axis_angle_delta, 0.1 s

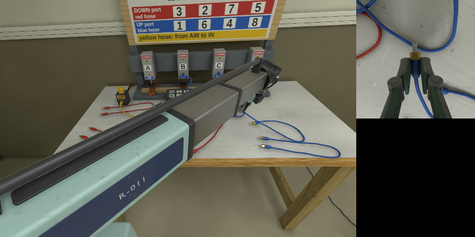R 706 -514 73, 28 16 -95, 50 -86 0, 14. Base. Camera 27 -236 563, 78 4 -62, 2 -100 -5

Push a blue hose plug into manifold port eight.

position: 3.6 1.8 -1.2; rotation: -0.01 -0.01 -1.00 17.7; gripper: 0.0
base: 0.0 0.0 0.0
